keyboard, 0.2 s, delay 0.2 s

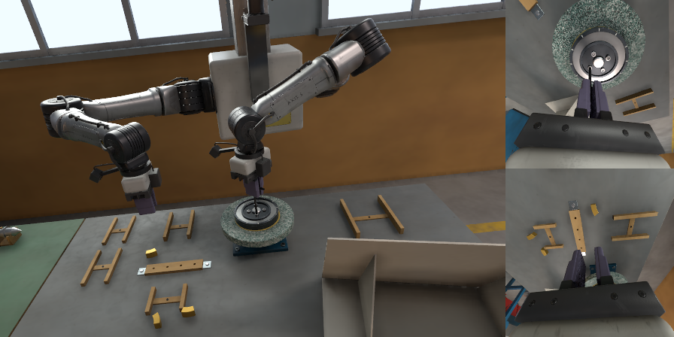R -301 447 641, 0 100 0, -14 0 99, 19. L -36 444 672, 2 100 -1, 63 0 78, 5. Base. Camera 627, -4 49 87, 100 9 0

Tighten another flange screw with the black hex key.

L> a1 e25 x5
